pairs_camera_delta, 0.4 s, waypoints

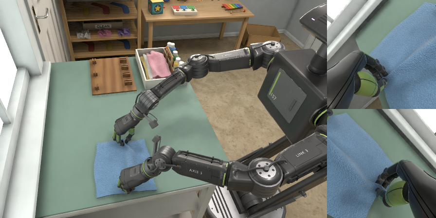R -164 138 1076, -9 71 70, -91 22 -35, 2, tips 17 43 122, 24 60 125, 5 60 125, -10 43 56, -22 42 50. L -120 284 930, -9 72 69, 99 2 12, 0, tips 17 -44 122, 24 -59 125, 5 -58 125, -10 -43 56, -22 -42 51. Base. Camera 1682, 7 -71 -70

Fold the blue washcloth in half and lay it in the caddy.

R: position x=+0 y=-4 z=-4 rotation rx=-0.1 ry=+0.3 rz=-0.2 grip=-2 thumb thumb_x=+1 thumb_y=+20 thumb_z=-9 index index_x=-3 index_y=-12 index_z=-4 middle middle_x=+0 middle_y=-13 middle_z=-6 ring ring_x=+0 ring_y=+0 ring_z=+0 little little_x=+0 little_y=+0 little_z=+0 | L: position x=+1 y=-5 z=-5 rotation rx=+0.3 ry=+0.1 rz=-0.3 thumb thumb_x=+2 thumb_y=-19 thumb_z=-9 index index_x=-3 index_y=+14 index_z=-6 middle middle_x=+0 middle_y=+11 middle_z=-6 ring ring_x=-1 ring_y=+0 ring_z=+0 little little_x=+0 little_y=+0 little_z=+0 | base forward=+0 left=+1 turn_left=+0.0
